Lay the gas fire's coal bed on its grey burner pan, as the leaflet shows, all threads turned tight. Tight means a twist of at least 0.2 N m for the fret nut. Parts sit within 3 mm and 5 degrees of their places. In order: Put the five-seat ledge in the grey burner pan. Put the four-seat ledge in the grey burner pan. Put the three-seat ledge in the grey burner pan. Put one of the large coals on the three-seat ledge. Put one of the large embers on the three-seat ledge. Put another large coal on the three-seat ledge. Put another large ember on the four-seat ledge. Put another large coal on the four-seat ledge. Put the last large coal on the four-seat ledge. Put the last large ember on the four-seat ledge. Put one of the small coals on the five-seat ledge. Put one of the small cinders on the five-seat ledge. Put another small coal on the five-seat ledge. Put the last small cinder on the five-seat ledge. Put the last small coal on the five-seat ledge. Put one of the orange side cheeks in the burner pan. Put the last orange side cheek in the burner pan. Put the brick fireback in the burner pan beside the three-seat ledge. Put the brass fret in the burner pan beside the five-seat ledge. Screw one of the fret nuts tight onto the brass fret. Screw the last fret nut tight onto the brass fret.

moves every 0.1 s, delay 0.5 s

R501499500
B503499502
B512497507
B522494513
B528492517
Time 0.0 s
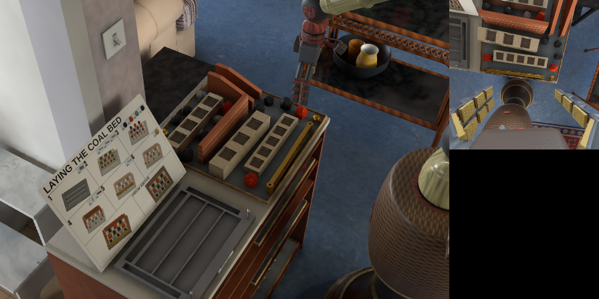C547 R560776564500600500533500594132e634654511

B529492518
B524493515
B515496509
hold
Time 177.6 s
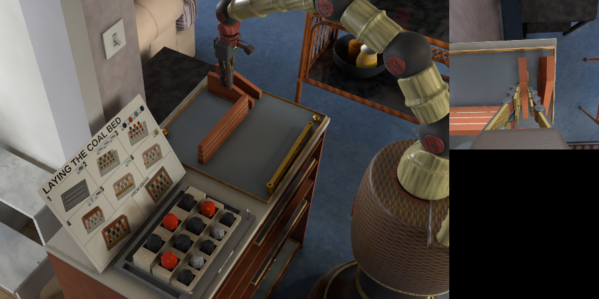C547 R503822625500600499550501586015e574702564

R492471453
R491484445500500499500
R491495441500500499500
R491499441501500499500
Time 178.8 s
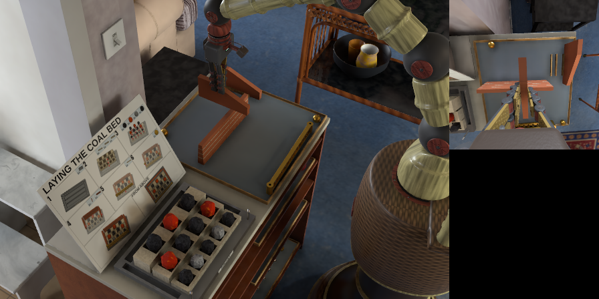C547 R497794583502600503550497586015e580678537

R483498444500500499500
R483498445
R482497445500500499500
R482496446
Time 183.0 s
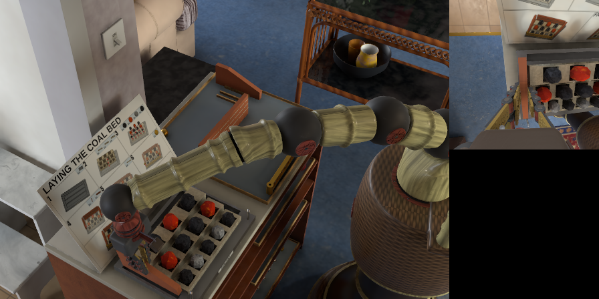C547 R451817440508599508550490586015e543724469

R505502506493500505500
R506501505495500504500
R505503502498500503500
R504503501501500502500
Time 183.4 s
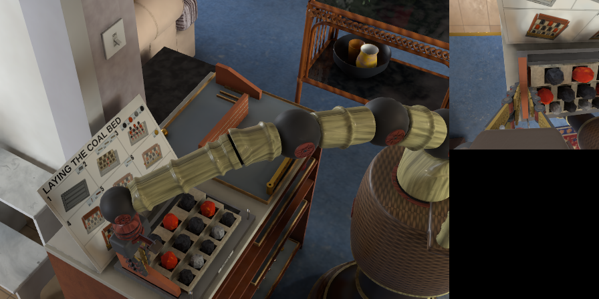C547 R450819440507599507550490586015e543725469

R503501500
hold
hold
hold
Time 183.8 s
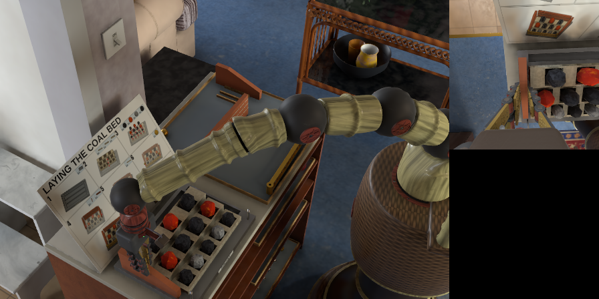C547 R452820441502600499550500587015e546717473

R502499501500500500513
hold
hold
hold
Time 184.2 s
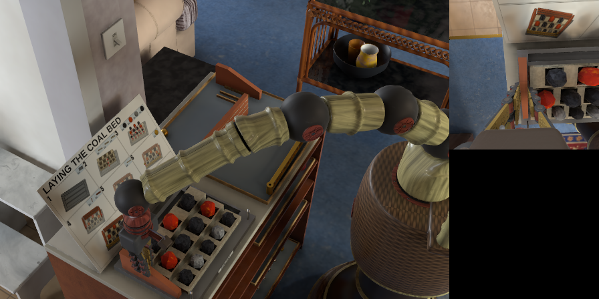C547 R452822441500600499550500587015e547715473

hold
hold
hold
hold
R502489501
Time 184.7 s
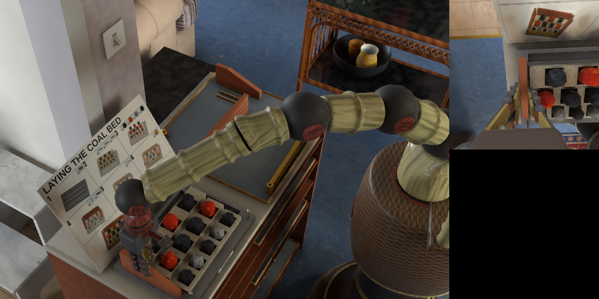C547 R452822441500600499550501587015e547715473

R502475502
R504462510
R510460525
R514467540
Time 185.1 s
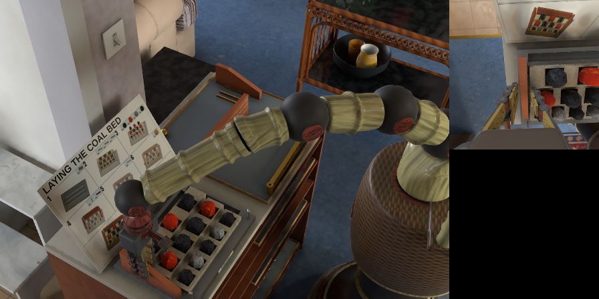C547 R452822441500600499550500587028e547716473

R517478550
R518489554
R519497555
R518499554
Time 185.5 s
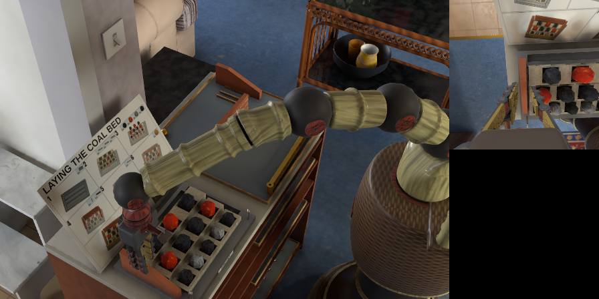C547 R452814442500600499550501587028e549711474

R519499555
R519498555
R519498555
R519499555
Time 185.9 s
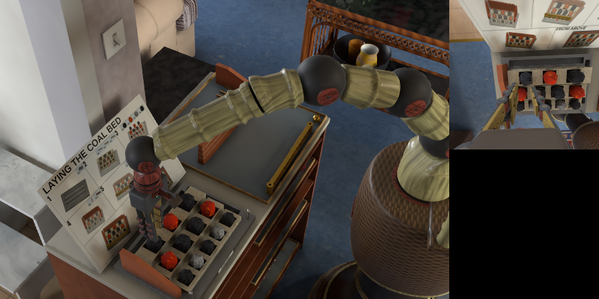C547 R458805461500600499550501587028e555697484

R519499555
R519499555
R519498555
R518498555
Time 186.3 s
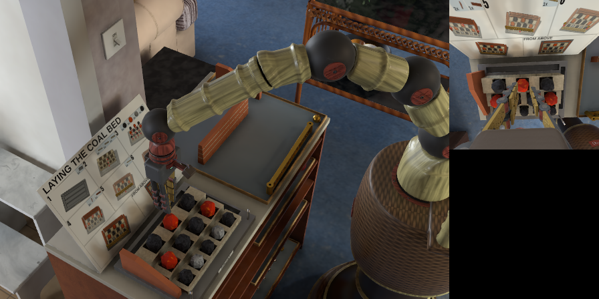C547 R465805484500600499550501587028e560690495

R518498555501500500500
R519500555
R519499555
R519499555
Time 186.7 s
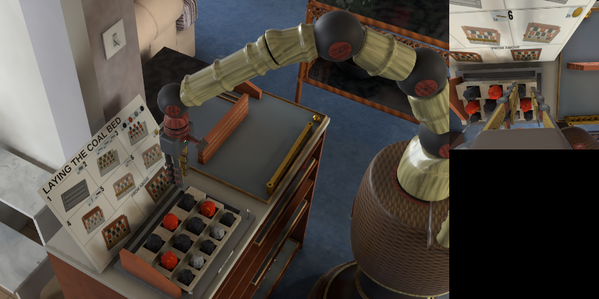C547 R473805509500600499550501586028e566684508

R519499555
R518499555
R518499555
R518499554
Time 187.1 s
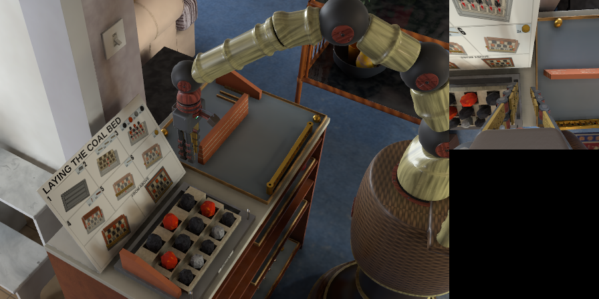C547 R478806529500600499550501587028e569683516

R519499554
R519499555
R519499555
R518499554
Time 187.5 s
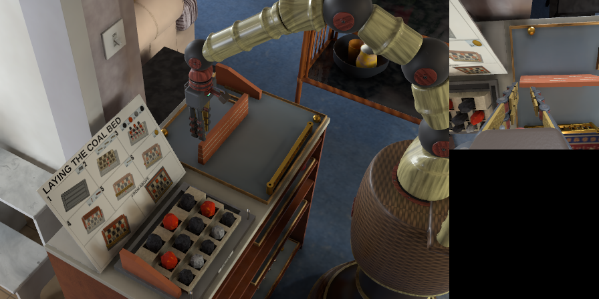C547 R485806552500600499550501587028e572682526

R518499554
R518500554
R518499554
R518499554
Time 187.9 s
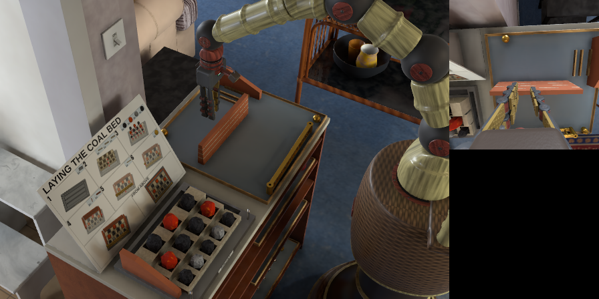C547 R492806575500600499550501587028e575683536

R518499554
R518500553
R518501553
R517503546
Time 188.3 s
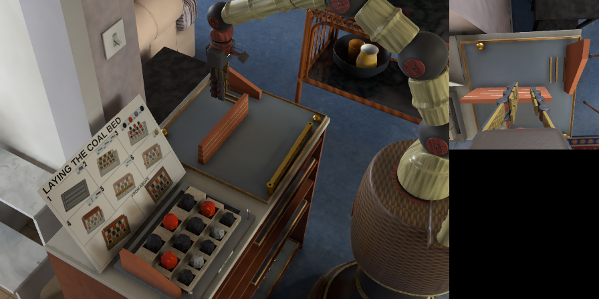C547 R499806598500600499550501587028e577687547

R513505536
R508505521
R503501508
hold
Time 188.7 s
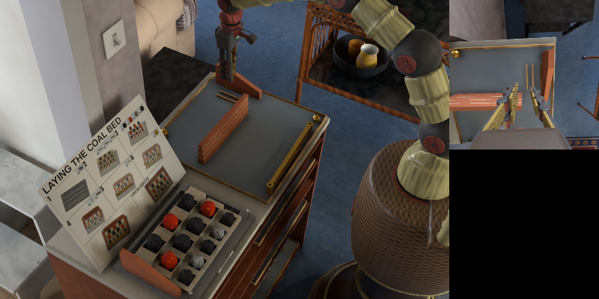C547 R506807620500600499550501587028e579692559

hold
R501498499
hold
hold
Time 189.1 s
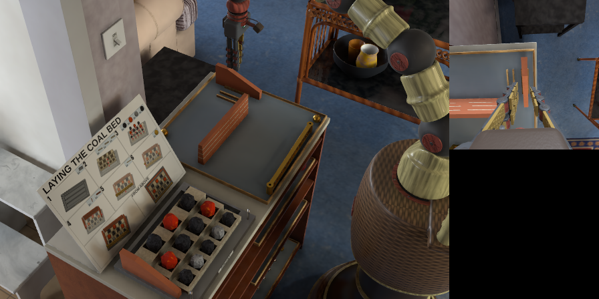C547 R511810637500600499550501587028e580699568

R500498497
hold
R500498497
hold
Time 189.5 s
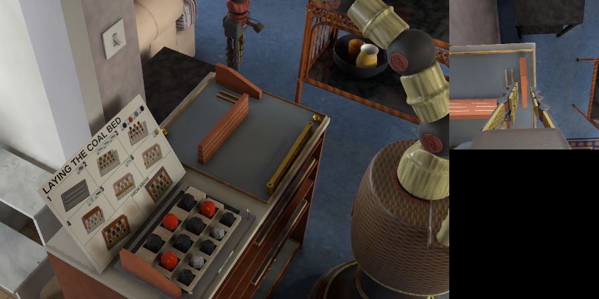C547 R511809637500600500550500587028e580699568

hold
R500513499
R500527499
R501533499
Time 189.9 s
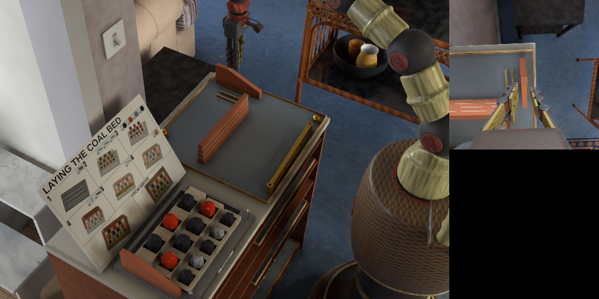C547 R511810637500600500550500587028e580699568

R500525500
R501512499
R502503498
hold
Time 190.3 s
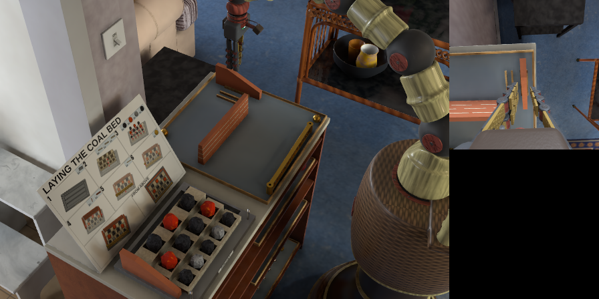C547 R510813637500600500550500587028e579700568

hold
hold
hold
R500498499500500500472
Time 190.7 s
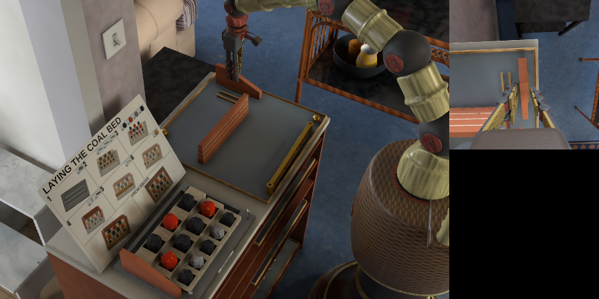C547 R510823637500600500550500587028e577705570

hold
R501498498
hold
hold
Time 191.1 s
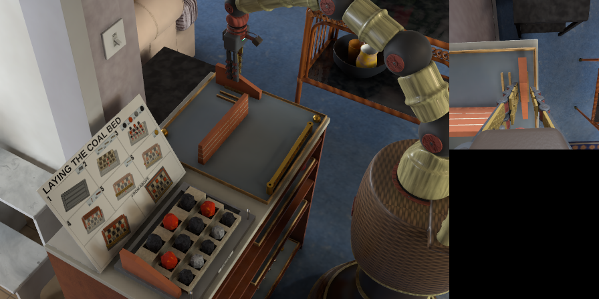C547 R510823637500600500550500587028e577705570

hold
hold
hold
hold
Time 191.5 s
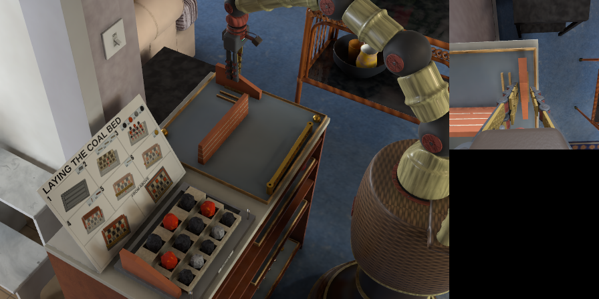C547 R510823637500600500550500587028e577705570

hold
hold
hold
R501490499
R501478499
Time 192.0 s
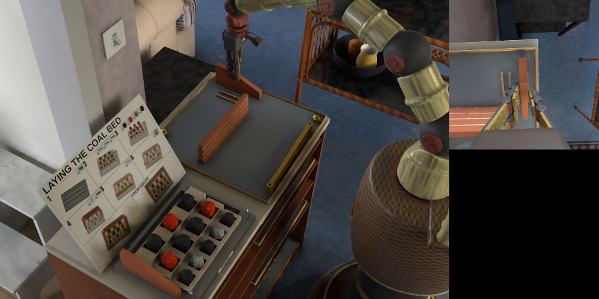C547 R510823637500600500550500587016e577705570

R500461498
R501449497
R501446487
R502453472499500500500
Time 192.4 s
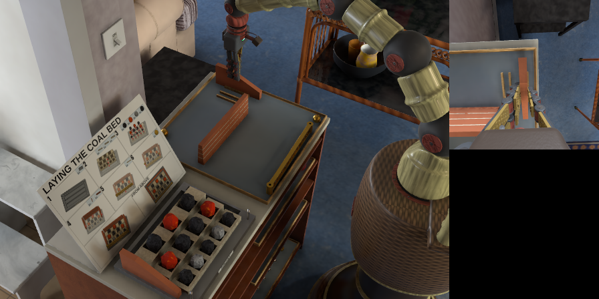C547 R510823637500600500550500587015e577705570

R501466456
R501478446499500500500
R501489442498500500500
R501495441
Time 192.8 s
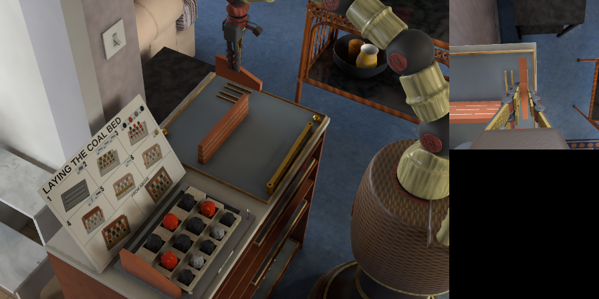C547 R510810637500600500550500587015e580699568

R501497442497500500500
R501497441
R500497441498500500500
R498496440498500501500
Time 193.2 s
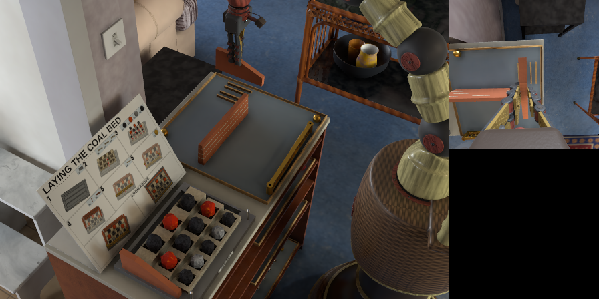C547 R511795621499600500550501587015e584685556

R497497441
R495497442498500500500
R492497442498500500500
R490497442
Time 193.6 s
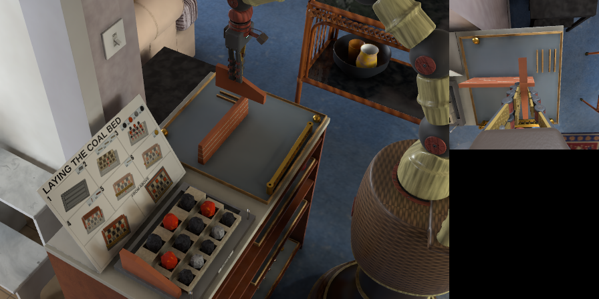C547 R511794598499600497550503586015e588676544

R488497443498500501500
R487497444497500501500
R484496444
R483497445
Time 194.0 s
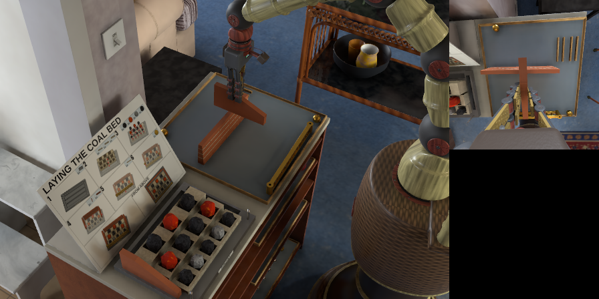C547 R510793574498600496550504586015e591671532

R481498446498500500500
R480499446497500501500
R481505448
R482514451498500501500
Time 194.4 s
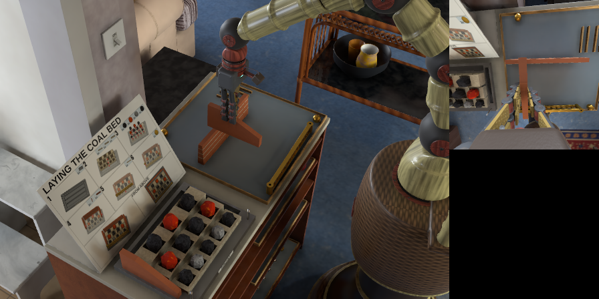C547 R505793550498600494550506586015e591668523

R486528461
R491543477
R497548491498500501500
R500542499
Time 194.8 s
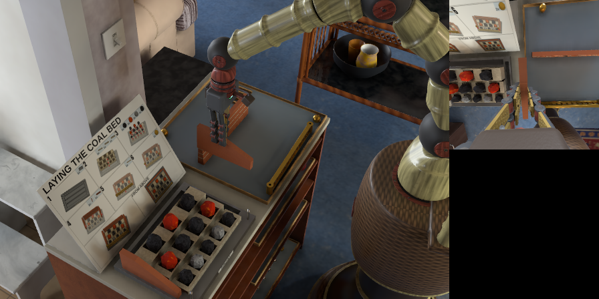C547 R498793527498600492550508586015e588669515

R501527502
R502512501
hold
hold
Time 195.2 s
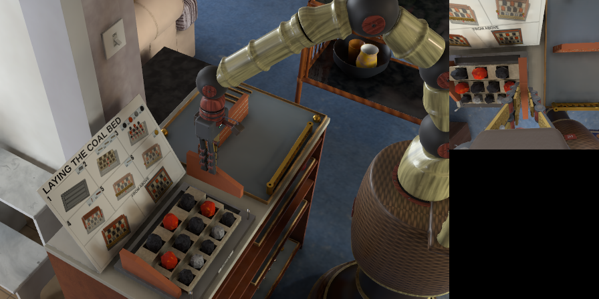C547 R492804510498600491550509586015e580674509

hold
hold
R501498502
R501498502
